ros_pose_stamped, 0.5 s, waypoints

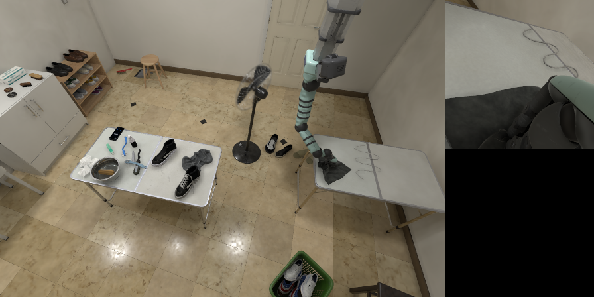R 142 362 30, 0 0 -100, -49 87 0, 0, tips 15 35 125, 21 51 126, 5 50 125, -12 43 55, -28 40 51. Base. Camera 1332 -313 1563, -58 -13 -80, -24 97 1
pose: {position: {x: 0.1417, y: 0.3617, z: 0.0301}, orientation: {x: 0.255, y: -0.967, z: 0.002, w: 0.000}}
gripper: {position: 0.0000}
thumb: {thumb_x: 0.0147, thumb_y: 0.0355, thumb_z: 0.1252}
index: {index_x: 0.0207, index_y: 0.0506, index_z: 0.1257}
middle: {middle_x: 0.0050, middle_y: 0.0500, middle_z: 0.1248}
ring: {ring_x: -0.0118, ring_y: 0.0434, ring_z: 0.0555}
little: {little_x: -0.0277, little_y: 0.0401, little_z: 0.0511}
base: {forward: 0.0000, left: 0.0000, turn_left: 0.000}

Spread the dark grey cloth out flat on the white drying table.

pose: {position: {x: 0.1416, y: 0.3617, z: 0.0299}, orientation: {x: 0.255, y: -0.967, z: 0.001, w: 0.000}}
gripper: {position: 0.0422}
thumb: {thumb_x: 0.0148, thumb_y: 0.0159, thumb_z: 0.1240}
index: {index_x: 0.0228, index_y: 0.0780, index_z: 0.1251}
middle: {middle_x: 0.0050, middle_y: 0.0759, middle_z: 0.1247}
ring: {ring_x: -0.0117, ring_y: 0.0402, ring_z: 0.0662}
little: {little_x: -0.0266, little_y: 0.0377, little_z: 0.0585}
base: {forward: 0.0000, left: 0.0001, turn_left: 0.000}
